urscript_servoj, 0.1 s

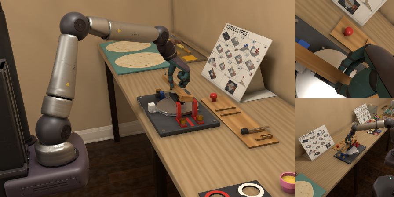R joints -47 30 -29 78 7 51 20, 572 252 120, -21 1 -98, 98 2 -21, 19, tips 15 29 124, 24 63 125, 6 63 125, -10 43 56, -22 42 51. Torso joints 580. Base. Camera 127 -1145 682, 20 90 -39, 97 -25 -7
servoj([-0.8139, 0.5288, -0.5016, 1.3663, 0.1204, 0.8932, 0.3504])
rq_move(205)
set_thumb([0.015, 0.029, 0.124])
set_index([0.024, 0.063, 0.125])
set_middle([0.006, 0.063, 0.125])
set_ring([-0.010, 0.043, 0.056])
set_little([-0.022, 0.042, 0.051])
set_torso([0.580])
set_base([0.000, 0.000, 0.0000])

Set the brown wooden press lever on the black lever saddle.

servoj([-0.8121, 0.5333, -0.4991, 1.3716, 0.1228, 0.8827, 0.3485])
rq_move(244)
set_thumb([0.017, 0.046, 0.119])
set_index([0.022, 0.053, 0.122])
set_middle([0.005, 0.054, 0.121])
set_ring([-0.010, 0.042, 0.056])
set_little([-0.022, 0.042, 0.050])
